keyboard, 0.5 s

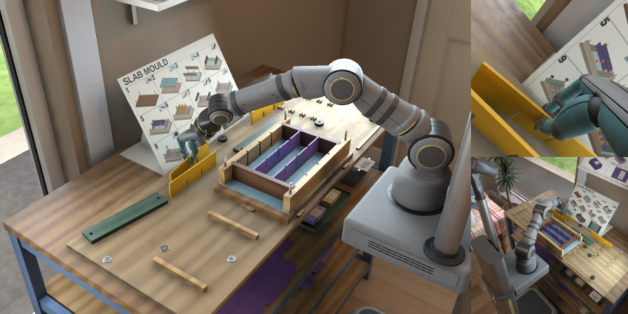R -135 826 1213, 0 100 0, -82 0 57, 0, tips 13 32 105, 18 44 106, 3 46 105. Base. Camera 879, 0 56 83, 100 1 0

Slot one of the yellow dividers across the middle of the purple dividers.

> d1 r9 x1
